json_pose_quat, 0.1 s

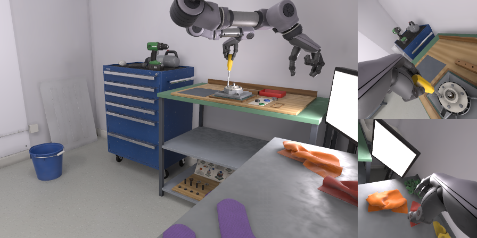R 381 -400 1120, 0 0 -100, 98 -18 0, 53, tips 15 13 124, 24 81 125, 5 81 126, -11 40 66, -27 38 59. L 385 410 1108, -3 3 -100, 49 -87 -5, 19, tips 15 -28 124, 22 -63 126, 5 -60 125, -12 -43 56, -28 -40 51. Base. Camera -215 -1330 1243, 15 95 -29, 99 -15 1
{"right": {"position": [0.381, -0.400, 1.120], "rotation": [0.000, -0.767, -0.642, 0.000], "gripper": 0.053, "thumb": [0.015, 0.013, 0.124], "index": [0.024, 0.081, 0.125], "middle": [0.005, 0.081, 0.126], "ring": [-0.011, 0.040, 0.066], "little": [-0.027, 0.038, 0.059]}, "left": {"position": [0.385, 0.410, 1.108], "rotation": [0.020, -0.967, -0.254, 0.012], "gripper": 0.019, "thumb": [0.015, -0.028, 0.124], "index": [0.022, -0.063, 0.126], "middle": [0.005, -0.060, 0.125], "ring": [-0.012, -0.043, 0.056], "little": [-0.028, -0.040, 0.051]}, "base": [0.000, 0.000, 0.000]}

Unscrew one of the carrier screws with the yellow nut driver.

{"right": {"position": [0.380, -0.401, 1.121], "rotation": [0.001, -0.767, -0.642, 0.000], "thumb": [0.015, 0.012, 0.124]}, "left": {"position": [0.384, 0.409, 1.106], "rotation": [0.021, -0.967, -0.254, 0.015], "gripper": 0.004, "thumb": [0.020, -0.065, 0.108], "index": [0.020, -0.037, 0.114], "middle": [0.005, -0.044, 0.117], "ring": [-0.012, -0.042, 0.056], "little": [-0.027, -0.040, 0.051]}}
